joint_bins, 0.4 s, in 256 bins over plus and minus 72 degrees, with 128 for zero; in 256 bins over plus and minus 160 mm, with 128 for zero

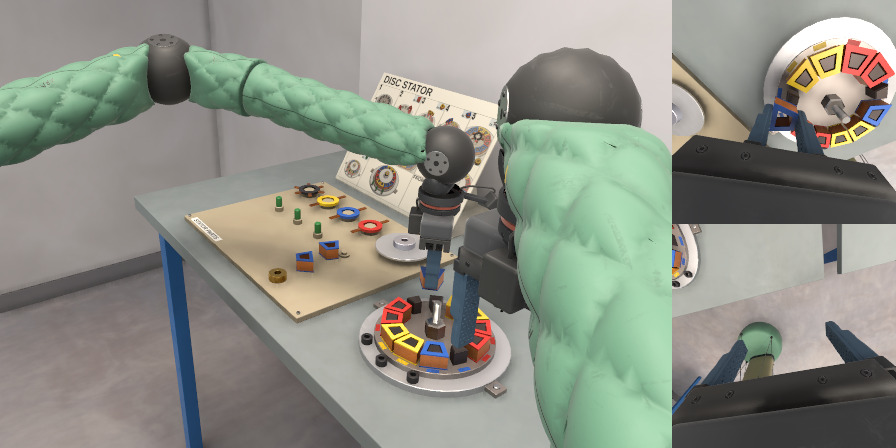R joints 108 76 -85 121 -75 106 -132, 587 -431 1123, 0 0 -100, 0 -100 0, 110. L joints 101 17 -105 81 102 -80 14, 867 -56 933, 0 0 -100, -74 -67 0, 31. Torso joints 584. Camera 244 -657 1437, 52 73 -44, 82 -57 2

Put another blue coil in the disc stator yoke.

128 128 128 128 128 128 128 255 127 126 128 126 128 129 133 0 128
